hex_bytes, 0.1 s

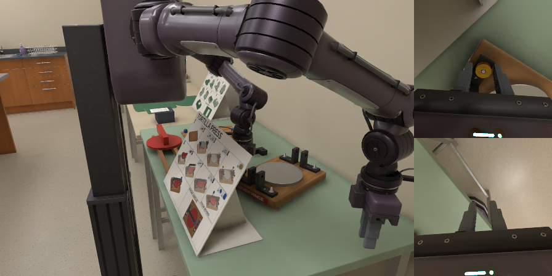R 321 428 505, -1 100 0, -19 0 -98, 22. L 111 515 958, 0 100 0, 41 0 91, 35. Base. Camera 1396, -1 37 93, 100 2 0

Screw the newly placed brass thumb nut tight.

800800800800800800CC58088008038028087F6FF2800800800
